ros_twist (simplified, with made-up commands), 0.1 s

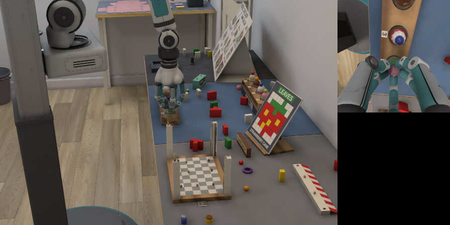R 385 -97 68, 0 0 -100, 48 -88 0, 19, tips 0 -17 145, 17 -5 146, 10 15 146, -11 14 146, -16 -6 146. Base. Camera -121 -1567 756, 29 86 -42, 94 -33 -3

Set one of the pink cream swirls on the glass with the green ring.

twist: {linear: {x: -0.008, y: 0.003, z: -0.036}, angular: {x: 0.00, y: 0.00, z: 0.00}}
gripper: {position: 0.004}
thumb: {thumb_x: 0.000, thumb_y: 0.000, thumb_z: 0.000}
index: {index_x: 0.000, index_y: 0.000, index_z: 0.000}
middle: {middle_x: 0.000, middle_y: 0.000, middle_z: 0.000}
ring: {ring_x: 0.000, ring_y: 0.000, ring_z: 0.000}
little: {little_x: 0.000, little_y: 0.000, little_z: 0.000}
cmd_vel: {linear: {x: 0.000, y: 0.000}, angular: {z: 0.00}}
